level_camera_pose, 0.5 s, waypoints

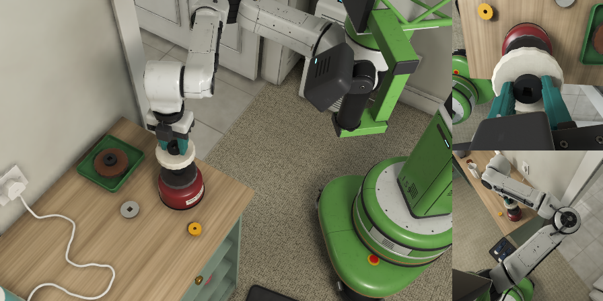R -124 863 609, 0 100 0, -95 0 32, 37. Base. Camera 1080, 0 82 57, 100 0 0
R469716402500600500405500532037 B500500500

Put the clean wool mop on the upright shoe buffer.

R469719402500600500405500532000
